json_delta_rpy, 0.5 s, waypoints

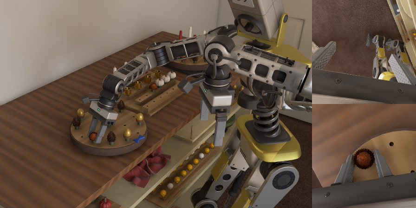R 577 -98 61, 36 21 -91, 50 -86 0, 39. L 296 341 356, 0 0 -100, 0 -100 0, 110. Base. Camera 608 1184 914, -17 -86 -49, -98 18 3

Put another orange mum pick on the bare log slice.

{"right": {"position": {"x": 0.0, "y": 0.0, "z": -4.0}, "rotation": {"roll": 0.0, "pitch": -0.2, "yaw": 0.0}, "grip": 0.45}, "left": {"position": {"x": -0.1, "y": 0.0, "z": 0.0}}}
